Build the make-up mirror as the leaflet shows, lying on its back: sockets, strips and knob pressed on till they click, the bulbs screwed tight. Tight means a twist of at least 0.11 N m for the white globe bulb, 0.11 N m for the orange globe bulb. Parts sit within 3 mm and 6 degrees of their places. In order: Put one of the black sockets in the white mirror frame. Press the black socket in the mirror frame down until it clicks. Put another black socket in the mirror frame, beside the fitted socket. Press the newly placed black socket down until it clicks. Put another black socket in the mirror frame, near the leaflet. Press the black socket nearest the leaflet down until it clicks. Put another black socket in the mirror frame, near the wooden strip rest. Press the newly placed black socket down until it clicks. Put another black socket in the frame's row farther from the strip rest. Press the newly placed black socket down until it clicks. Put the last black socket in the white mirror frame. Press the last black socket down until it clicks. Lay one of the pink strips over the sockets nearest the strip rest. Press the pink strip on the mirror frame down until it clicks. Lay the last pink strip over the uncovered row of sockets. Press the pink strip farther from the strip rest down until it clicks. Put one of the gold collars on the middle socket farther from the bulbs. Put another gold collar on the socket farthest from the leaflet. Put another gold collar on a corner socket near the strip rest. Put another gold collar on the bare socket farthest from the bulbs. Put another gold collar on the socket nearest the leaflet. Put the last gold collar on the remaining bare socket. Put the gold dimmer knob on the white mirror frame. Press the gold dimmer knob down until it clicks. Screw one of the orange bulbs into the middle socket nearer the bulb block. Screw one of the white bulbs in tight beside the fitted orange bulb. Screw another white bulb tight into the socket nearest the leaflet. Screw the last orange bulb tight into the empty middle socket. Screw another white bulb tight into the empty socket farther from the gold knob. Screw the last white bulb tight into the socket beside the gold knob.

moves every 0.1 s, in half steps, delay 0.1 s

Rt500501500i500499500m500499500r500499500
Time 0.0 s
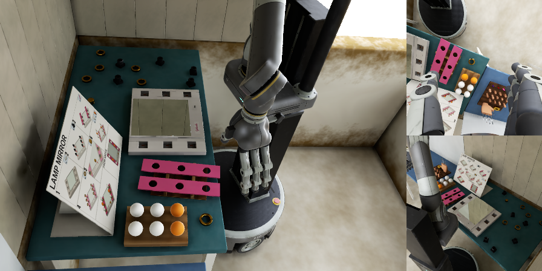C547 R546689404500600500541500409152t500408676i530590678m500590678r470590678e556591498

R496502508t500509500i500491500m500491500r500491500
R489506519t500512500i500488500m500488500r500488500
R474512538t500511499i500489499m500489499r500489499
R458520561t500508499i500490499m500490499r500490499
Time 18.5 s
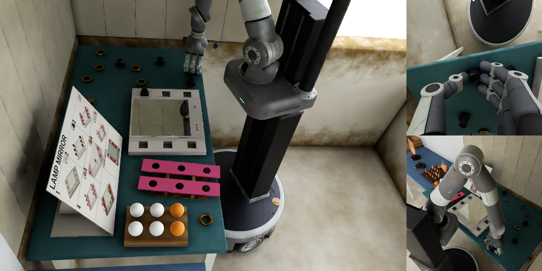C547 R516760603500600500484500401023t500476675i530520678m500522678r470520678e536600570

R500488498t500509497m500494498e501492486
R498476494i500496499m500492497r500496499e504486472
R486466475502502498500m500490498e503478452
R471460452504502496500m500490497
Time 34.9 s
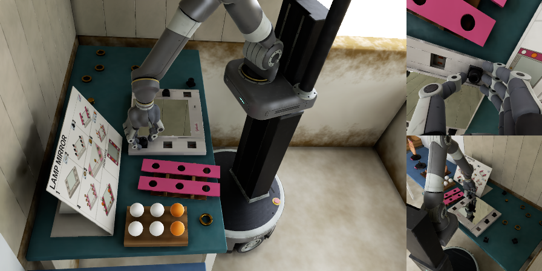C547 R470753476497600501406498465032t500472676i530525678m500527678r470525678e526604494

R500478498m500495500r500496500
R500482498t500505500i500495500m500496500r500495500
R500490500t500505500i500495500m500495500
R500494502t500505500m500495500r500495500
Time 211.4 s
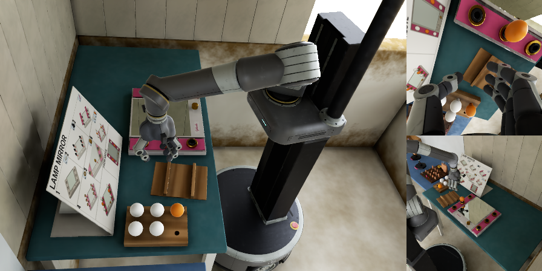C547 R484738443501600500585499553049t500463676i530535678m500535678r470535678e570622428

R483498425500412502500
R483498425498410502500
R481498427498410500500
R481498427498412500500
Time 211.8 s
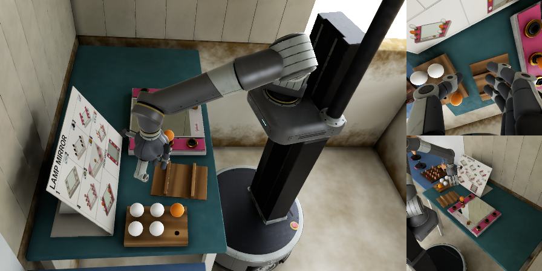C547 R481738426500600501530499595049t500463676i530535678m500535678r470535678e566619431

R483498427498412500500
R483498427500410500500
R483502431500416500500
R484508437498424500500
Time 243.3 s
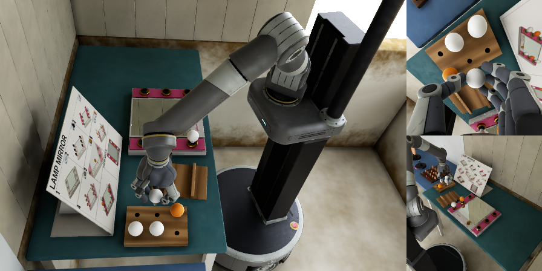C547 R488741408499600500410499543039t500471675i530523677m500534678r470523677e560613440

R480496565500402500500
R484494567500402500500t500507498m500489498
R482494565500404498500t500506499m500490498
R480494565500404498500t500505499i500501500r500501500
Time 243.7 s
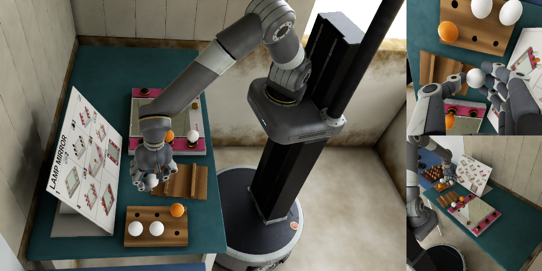C547 R484740422500600500405500469040t500471675i530523677m500534679r470523677e552607453

R482494567500402500500
R484494565500404500500t500504499i500502500m500491498r500502500
R482494563502408500500
R480494563502408500500t500504499
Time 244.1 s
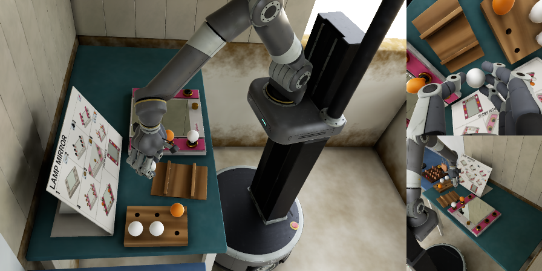C547 R480739437500600500451500413040t500471676i530524677m500534679r470524677e546604467

R482494563500406498500t500505499m500489498e486492551
R484496565500406498500t500507498i500499500r500499500
R484496563500408500500t500508498i500498500m500489498r500498500
R482494561500408500500
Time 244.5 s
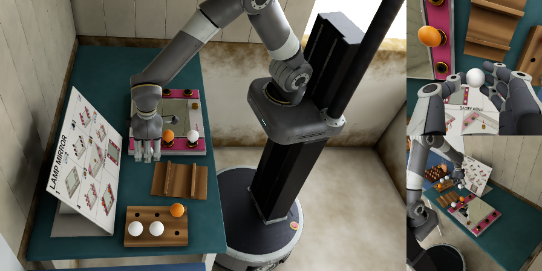C547 R476738451501600500522500402040t500470676i530525677m500533678r470524677e542602478

R482494563500408500500t500507498i500499500m500491498
R482496563500408500500t500506498i500501500r500501500
R484496561500410500500t500504499m500492499
R484498557500412500500t500503500i500503501m500493499r500503501
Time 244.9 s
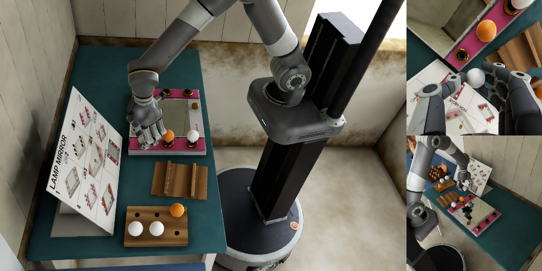C547 R472737465500600500580500441040t500470676i530524677m500533679r470523677e540601491

R484502557500414500500
R488510546500430500500t500503499
R493522524500462500500
R498524506t500503499e483512515
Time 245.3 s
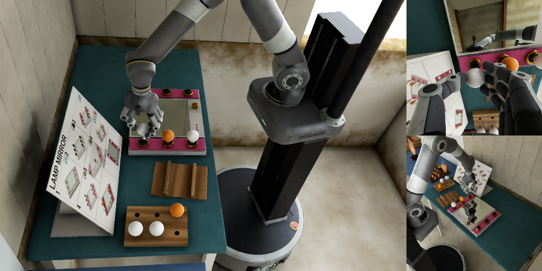C547 R469738476500600500600500494040t500469676i530526678m500533679r470525678e537602501

Rm500494499r500501500
R500502500500500500500m500493498
Rt500504499
R500500500r500499500
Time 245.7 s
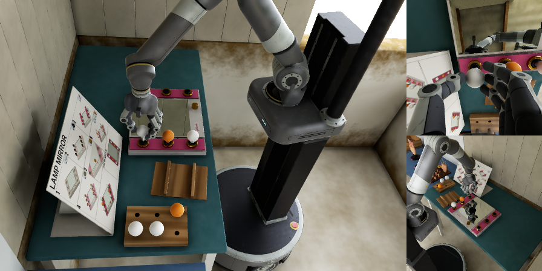C547 R469741476500600500600500496040t500469676i530526678m500532679r470526678e535604503

Rt500506499i500499500m500493499
R502500500t500506498m500492498
hold
Rm500493499
R500500500500498504500t500504499i500501500m500494499
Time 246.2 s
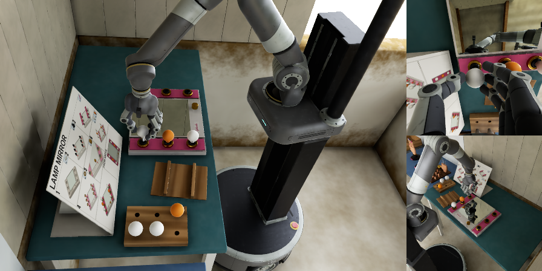C547 R469741476500600500600500496040t500469676i530525678m500532678r470525678e535604503

R502504502500498510500m500493499
R504506500500500512500t500505499m500492498
R504506500i500499500
R502510500
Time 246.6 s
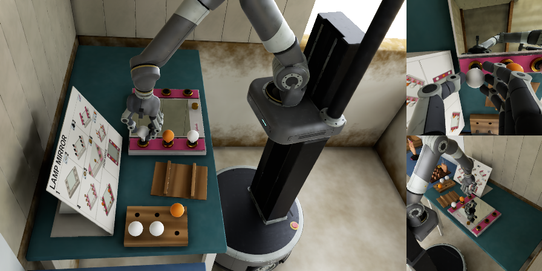C547 R469742476495600500600505497040t500469676i530526678m500533679r470525678e537602502

R500514500
R500512500
R500510500m500493499
R500508500500522498500t500505499i500501500
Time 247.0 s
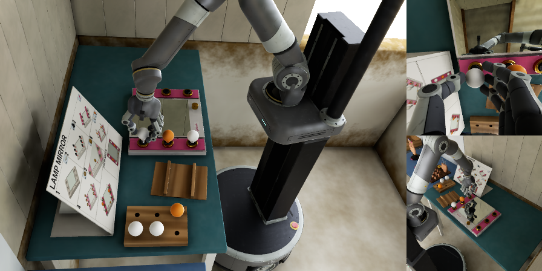C547 R469744476494600500600506496040t500469676i530525678m500532679r470525678e536603502

R500504500498568490500
R500504502496602488500t500504499
R502504502498614494500m500494498
R504502500500616498500
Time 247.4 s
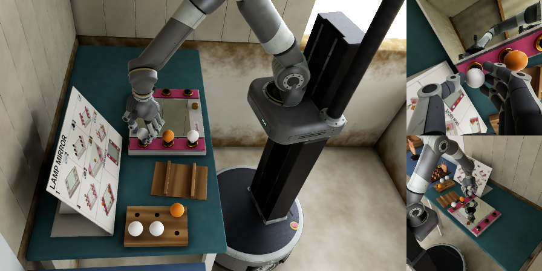C547 R469745476499600500588501453040t500469676i530526678m500533679r470525678e534604499

R504502500500614500500
R502502500500614500500t500506499i500499500m500492499
R502502500500614498500t500508498i500498499m500491498r500499499
R502502500500614500500r500498499
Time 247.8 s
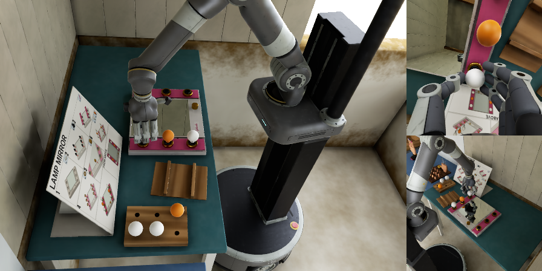C547 R470745476500600500519500402040t500469676i530526678m500532678r470525678e536604491

R502502500500614500500m500492498e510502456
R502500498500614500500t500506498m500491498r500500501
R502502500500614500500
R500502500500614500500
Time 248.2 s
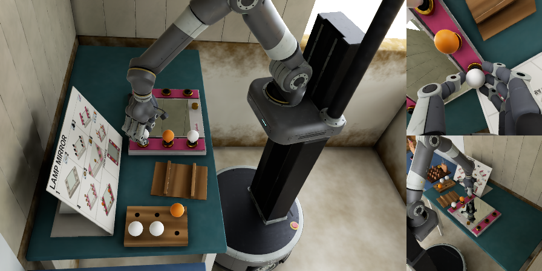C547 R470746476500600500436500423040t500470676i530524677m500533679r470524677e538605482

R500500500500612500500
R500500500500612500500t500505499m500491498r500500499
R500502500500614500500m500490498
R500502500500614500500m500491498
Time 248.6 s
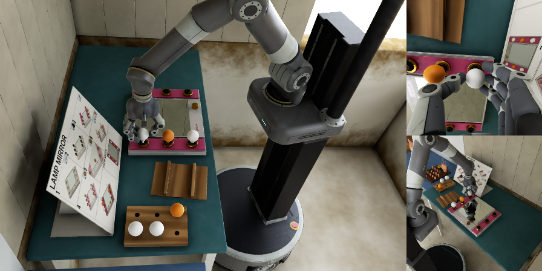C547 R470746476500600500400500501040t500470676i530524677m500533679r470524678e539606473

R500500500500614500500t500507499m500490498e510518446
R500502500500614500500t500508498m500489498r500499500
R500502500502612500500i500499500
R500502502502612500500t500507498m500490498
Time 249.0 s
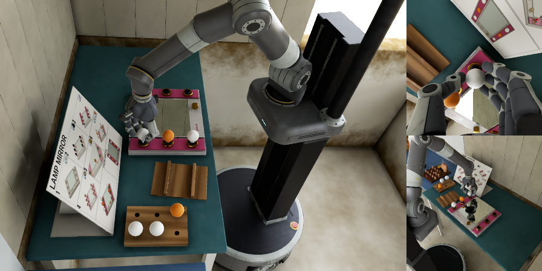C547 R470746475500600499438500578040t500470676i530524677m500533679r470524677e541610462

R500502502500614500500t500506498i500500501m500491498
R500502500500614500500t500505499i500501500r500501500
R500502502500612500500t500504499i500502500m500492498
R502502502500614500500r500502500
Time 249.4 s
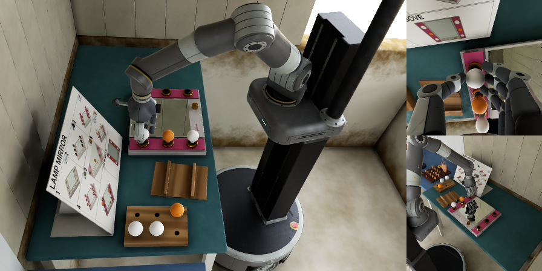C547 R469746475500600500521500598040t500470676i530524677m500533679r470523677e543616451

R502502502500614498500m500491498
R502502502500612498500t500506499i500499500m500490498r500499500
R500502502500614500500t500510498i500498500m500489498r500498500
R502502502502614500500t500511497i500497499m500489497r500497499
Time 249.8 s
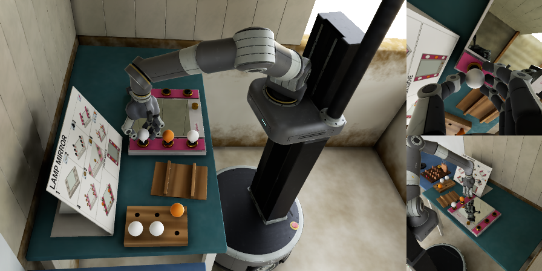C547 R469746476500600500589500546040t500469676i530525677m500532679r470525677e545625439

R502502500500614498500t500510498i500498500r500498500
R502502500500614500500t500507498i500500501m500491497r500500501
R502502502500612500500t500506499i500501501m500491498r500502501
R502502500500590498500t500504499i500502500m500492498
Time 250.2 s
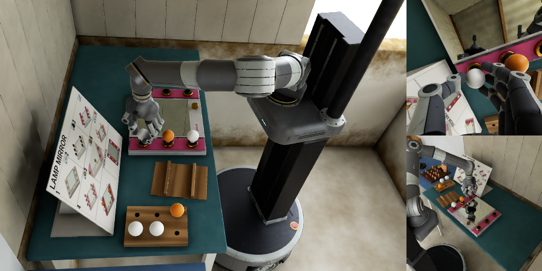C547 R469746476499600500592501460040t500470676i530523677m500533679r470523677e547637429

R502502500500546498500t500503499i500502500m500493498r500502500
Rt500502499i500502500m500494499r500502500
R500500500
Rt500505499m500492498r500500499
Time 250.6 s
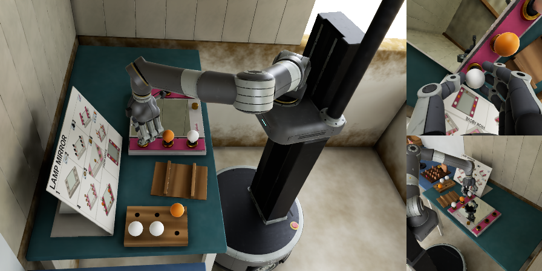C547 R470746476500600500567500426041t500469676i530525677m500533678r470525678e548644425

R500500500500498500500t500503499i500499500m500495499r500499500
R498496502500496500500t500501500i500499500m500499500
R498494500500472500500t500499500i500501500m500502500r500502500
R498496500500428500500t500497500i500503500m500503500r500503500
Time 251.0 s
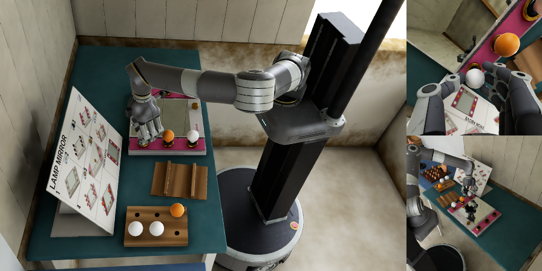C547 R469746476500600500568500427041t500469676i530525677m500533679r470525677e547644425

R498498500500398500500t500496500i500505500m500504499r500505500
R498498498500390500500t500495500i500507500m500504499r500508500
R500498498500388500500i500506501m500501500
R502498498500388500500t500498500m500498500r500505501e495450540
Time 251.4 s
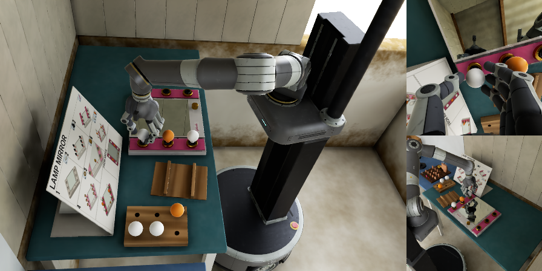C547 R469745476500600500599500487049t500465676i530530677m500537678r470530677e546633432

R502500498500390500500i500503500m500497500
R502500498500390500500
R502500498500388500500i500501500
R502498500500388500500
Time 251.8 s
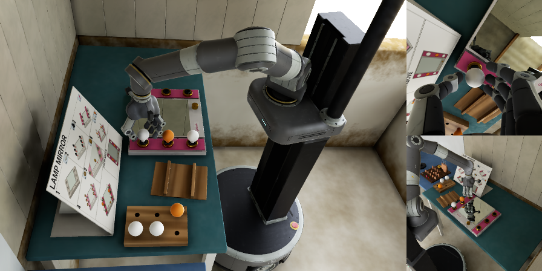C547 R469745475500600500574500567049t500463676i530534678m500535678r470535678e545622442

R502498498500388500500
R502500498500390500500
R502500500500390500500
R502500502500390500500
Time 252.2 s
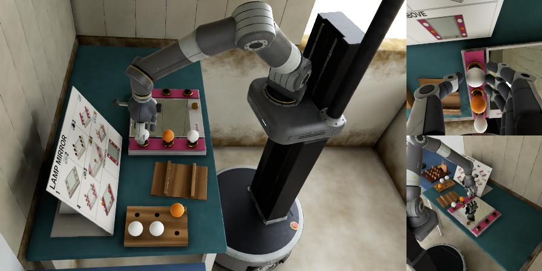C547 R470745475500600500496500600049t500463676i530535678m500535678r470535678e543613454

R504498502500388498500
R504498502500390498500
R500500502500390500500
R500500502500390500500
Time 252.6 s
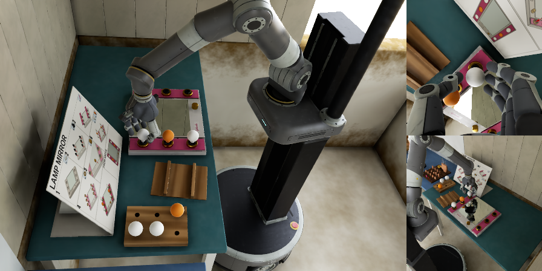C547 R470745475500600500421500561049t500463676i530534678m500535678r470535678e541608466

R500500502500388500500e491490540
R500500502500388498500
R500500504500390498500
R498500504498390500500
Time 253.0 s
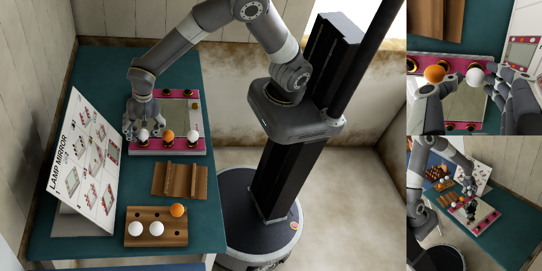C547 R470745476500600500402500479049t500463676i530534678m500535678r470535678e539605475

R500500504498390500500
R500500502500390500500
R498500500500390500500
R498500500500388500500m500499500
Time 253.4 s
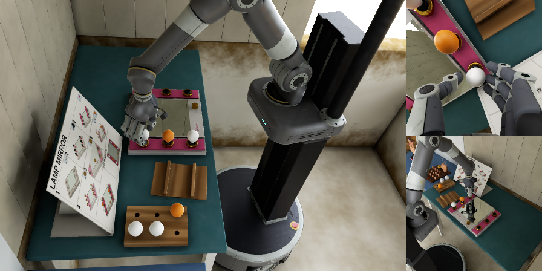C547 R470745476500600500452500412049t500463676i530534678m500535678r470535678e537604485

R498500502500388500500e493500528
R498500500500390500500
R498500498500390500500
R498500500500390500500
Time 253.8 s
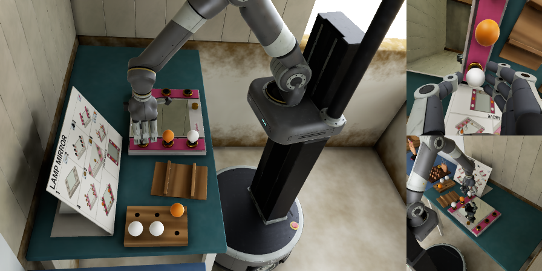C547 R470745476500600500536500407049t500463676i530534678m500535678r470535678e535604492

R498500500500390500500t500506500i500495500m500495500r500494500
R498500498500388500500m500499500
R498500498500410500500i500495500
R500500500500452500500t500504498i500499499m500497499r500499499
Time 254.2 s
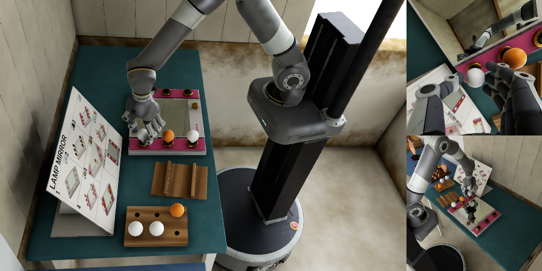C547 R469745476500600500595500468044t500467676i530531678m500534678r470531678e533605501

R500500500500506500500t500509496i500497498m500493498r500497498
R500500500500564500500t500513495i500495498m500491498r500495498
R502500500500602500500t500515495i500494498m500490497r500494498
R502498498500612500500t500517495i500493499m500487497r500493499
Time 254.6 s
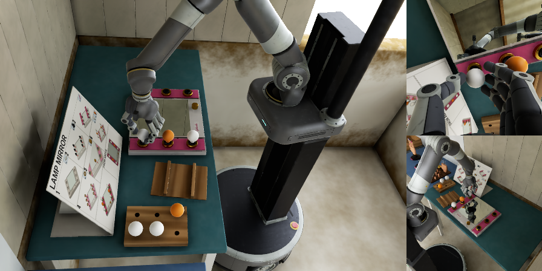C547 R469745476500600500594500466039t500471674i530527676m500534678r470527677e533605501

R502500498500612500500r500495499e510496458
R504500498500614500500t500516495i500495499m500483496r500495499
R504500498500614500500t500512497i500498500m500485497r500498500
R504500498500612500500t500507498i500501501m500487498r500501501
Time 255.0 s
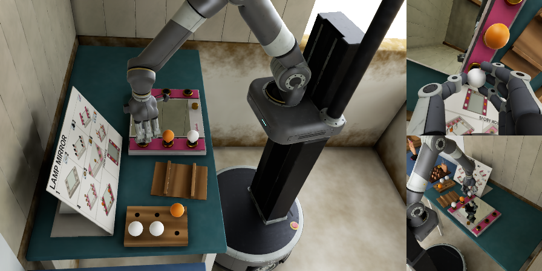C547 R469745477500600500534500406038t500474674i530521675m500535678r470520675e535604492

R502500498500612500500t500504500i500504502m500489499r500504502
R502502498500612500500t500501500i500505502m500490499r500505502
R502502498500614500500t500501500i500505501m500491498r500505501
R500502500500614500500t500501500m500492499
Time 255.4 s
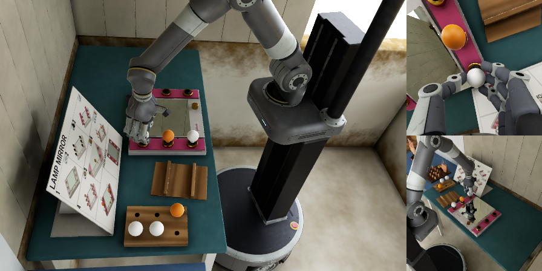C547 R470745476500600500450500413039t500472675i530523677m500534679r470523677e537604485

R500502502500612500500t500500501i500503500m500493498r500503500e508508454
R502502500500612500500
R502502500500612500500m500494499
R502502500500612500500t500501500i500501501m500495499
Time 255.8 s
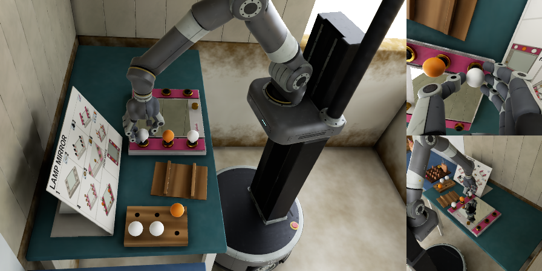C547 R470745476500600500401500483040t500470676i530527677m500533679r470527677e539605475

R502502500500612500500
R502504498500614498500t500500499
R500504500500612498500
R500502500502612500500m500495499r500501500
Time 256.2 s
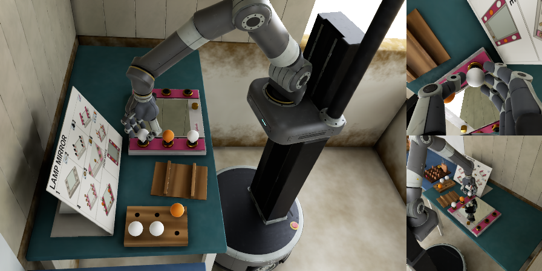C547 R470745475500600499424500565040t500470676i530528678m500533679r470527677e541608465

R502502498502612500500t500502499e512526442
R500502498500612500500t500505499i500499499m500495499r500499500
R498502498500612500500t500508498i500497499m500493499r500497500
R498502500500612500500t500509498i500496499m500492499r500496500
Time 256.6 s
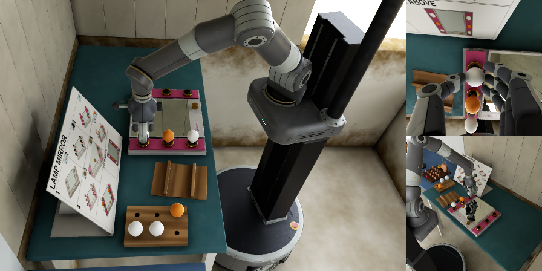C547 R470746475500600500501500600040t500469676i530528678m500533678r470528677e543614453

R500502500500612500500t500508498m500492498
R500502502500612500500t500505499i500499500r500499500
R500502502500612500500t500503499i500501500m500493498r500501500
R500502502500612500500i500502500m500494499r500502500
